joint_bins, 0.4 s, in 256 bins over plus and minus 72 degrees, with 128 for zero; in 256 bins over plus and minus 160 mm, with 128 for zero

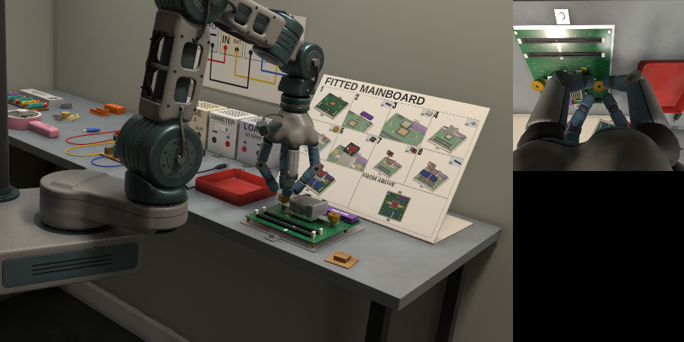R joints 53 -63 2 118 -1 60 -54, 468 -74 70, 1 1 -100, 43 90 1, 27, tips 0 -23 157, 23 0 157, 0 24 157, -23 0 157. Torso joints 488. Base. Camera -235 -1089 469, 50 81 -29, 86 -50 9

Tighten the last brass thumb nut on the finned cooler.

129 126 130 126 129 129 93 0 128 140 125 113 128 124 128 112 123 143 128 124 128 128 128 128
